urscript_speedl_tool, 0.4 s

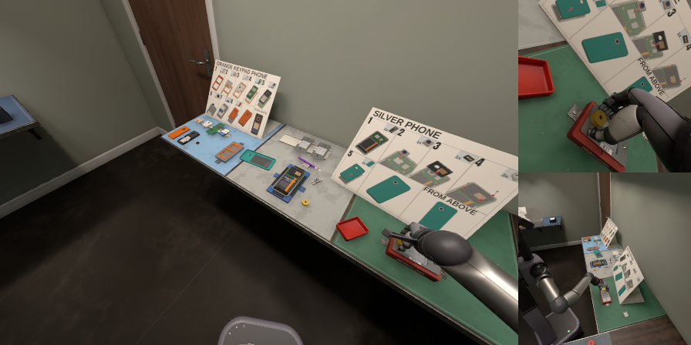R 421 542 222, 1 100 2, 66 -2 75, 32, tips 13 17 105, 18 61 105, 3 62 105, -10 62 102. Base. Camera 586, 0 73 68, 100 0 0

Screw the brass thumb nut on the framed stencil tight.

speedl(in_tool([-0.001, -0.003, 0.001, 0.01, 0.02, -1.06]), a=5)
rq_move(153)
set_thumb([0.000, 0.000, 0.000])
set_index([0.000, 0.000, 0.000])
set_middle([0.000, 0.000, 0.000])
set_ring([0.000, 0.000, 0.000])
set_base([0.000, 0.000, 0.000])
